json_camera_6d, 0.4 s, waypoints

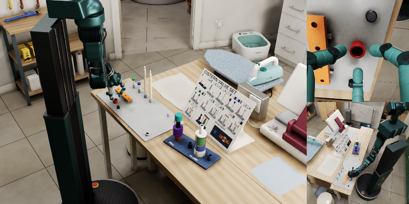R -235 -39 2425, 1 81 58, -98 12 -14, 42, tips 0 -29 152, 26 15 153, -26 15 153. Base. Camera 1431, -1 -81 -58
{"arm": {"position": [-0.235, -0.039, 2.425], "rotation": [0.188, 0.567, -0.802, -0.982, 0.120, -0.145], "gripper": 0.042, "thumb": [0.000, -0.029, 0.152], "index": [0.026, 0.015, 0.153], "middle": [-0.026, 0.015, 0.153]}, "base": [0.000, 0.000, 0.000]}

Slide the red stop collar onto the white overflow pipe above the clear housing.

{"arm": {"position": [-0.235, -0.034, 2.430], "rotation": [0.186, 0.569, -0.801, -0.982, 0.119, -0.144], "gripper": 0.042, "thumb": [0.000, -0.030, 0.152], "index": [0.025, 0.015, 0.153], "middle": [-0.026, 0.015, 0.153]}, "base": [0.000, 0.000, 0.000]}
